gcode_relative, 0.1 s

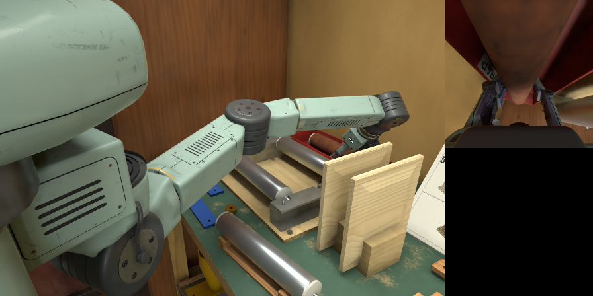R 980 0 34, 36 55 -75, -92 35 -19, 49. Base. Camera 104 -343 477, 65 64 -42, 68 -73 -6

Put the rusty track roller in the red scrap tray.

G91 G1 X0.3 Y-0.2 Z-3.4 A0.0 B0.0 C0.0 S39.6
